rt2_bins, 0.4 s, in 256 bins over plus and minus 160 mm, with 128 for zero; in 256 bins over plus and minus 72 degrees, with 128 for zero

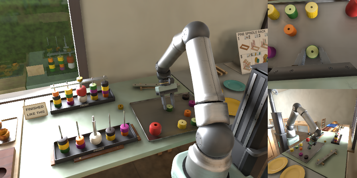R -53 -423 25, 0 50 -87, 100 0 0, 39. Base. Camera 467 358 718, -31 -79 -53, -93 36 1

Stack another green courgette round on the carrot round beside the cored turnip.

0 128 128 136 128 128 128 172 128 128 128
